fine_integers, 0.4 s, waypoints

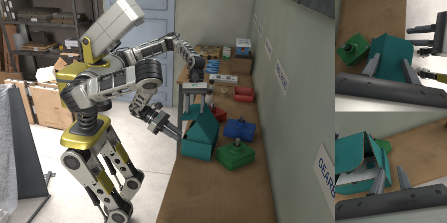R 409 -95 116, 87 -16 -47, -18 -98 0, 30. L 468 -3 193, 6 -52 -85, -97 17 -17, 53. Base. Camera 529 -995 718, -16 87 -47, 98 19 1
40931,-9467,11573,26060,-2339,15698,2979,46785,-302,19340,17353,-21661,6571,5323,0,0,0

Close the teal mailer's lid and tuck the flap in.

42709,-9895,10815,26105,-2228,15728,2979,46997,-252,19132,17391,-21673,6589,5279,1,1,0
